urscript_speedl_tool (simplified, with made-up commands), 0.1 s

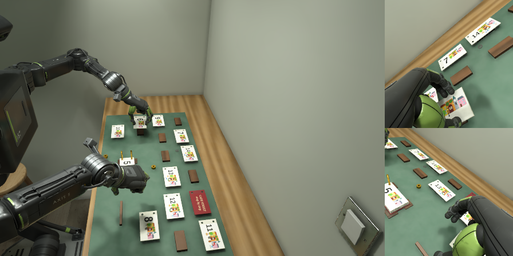R -166 637 642, -20 94 27, 81 0 59, 60, tips 15 9 124, 23 84 126, 6 84 125, -10 40 66, -21 39 60. L -200 673 1091, 0 100 0, -98 0 -20, 41, tips 14 -19 124, 24 -74 125, 7 -77 125, -10 -41 57, -21 -41 52. Base. Camera 1587, 3 53 84, 100 -6 0

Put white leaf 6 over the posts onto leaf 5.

right: speedl(in_tool([0.000, 0.000, 0.000, 0.00, 0.00, 0.00]), a=5)
right: rq_move(94)
right: set_thumb([0.000, 0.000, 0.000])
right: set_index([0.000, 0.000, 0.000])
right: set_middle([0.000, 0.000, 0.000])
right: set_ring([0.000, 0.000, 0.000])
right: set_little([0.000, 0.000, 0.000])
left: speedl(in_tool([0.216, 0.049, -0.017, 0.00, 0.00, 0.00]), a=5)
left: rq_move(186)
left: set_thumb([0.000, 0.000, 0.000])
left: set_index([0.000, 0.000, 0.000])
left: set_middle([0.000, 0.000, 0.000])
left: set_ring([0.000, 0.000, 0.000])
left: set_little([0.000, 0.000, 0.000])
set_base([0.000, 0.000, 0.00])
